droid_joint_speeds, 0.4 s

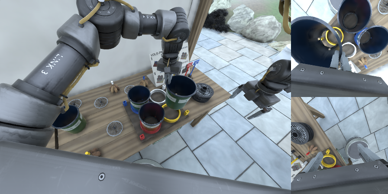R joints 124 -8 131 115 45 17 58, 461 -412 315, 0 1 -100, -94 -34 0, 110. L joints 107 -10 -112 64 -70 30 146, 564 -53 332, -4 -9 -99, 34 93 -10, 8. Torso joints 824. Base. Camera 124 8 752, 60 9 -80, 14 -99 0

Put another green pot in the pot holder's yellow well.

[0.00, 0.02, -0.01, -0.01, 0.00, 0.01, -0.01, 0.00, -0.40, -0.08, -0.18, -0.14, 0.23, -0.26, -0.02, 1.00, -0.003, 0.000, 0.000, 0.000]
